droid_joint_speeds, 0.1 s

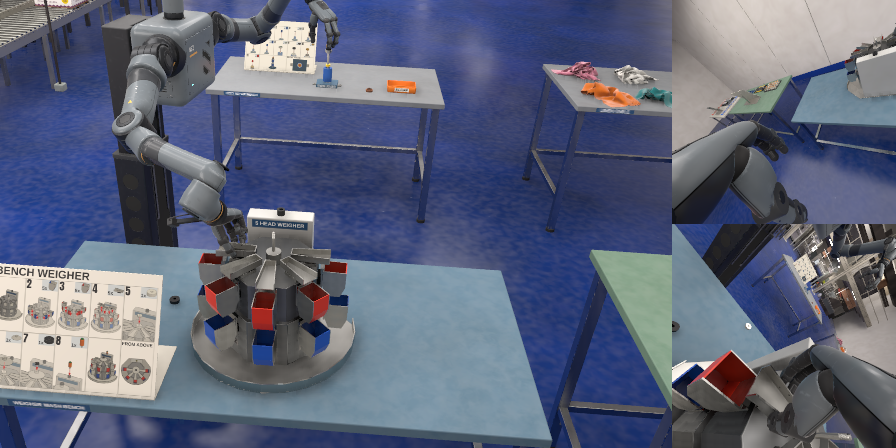R joints 12 66 6 57 103 -97 -126, 449 -603 998, 34 4 -94, -8 100 1, 32, tips 17 20 124, 26 69 125, 6 69 125, -13 42 56. L joints 22 72 16 131 90 -94 17, 469 281 1313, 1 1 -100, -86 51 0, 69, tips 17 -4 124, 27 -89 125, 6 -89 125, -13 -40 67. Torso joints 791. Base. Camera 924 -1870 1865, -15 85 -51, 98 20 5

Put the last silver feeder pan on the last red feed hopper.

[0.02, -0.01, -0.02, -0.03, -0.02, 0.00, -0.02, 0.82, 0.000, 0.000, 0.000, 0.000, 0.000, 0.000, 0.000, 0.000, 0.000, 0.000, 0.000, 0.000, 0.01, 0.00, -0.01, 0.00, 0.00, 0.00, 0.00, 0.28, 0.000, 0.000, 0.000, 0.000, 0.000, 0.000, 0.000, 0.000, 0.000, 0.000, 0.000, 0.000, 0.000, 0.000, 0.000, 0.00]
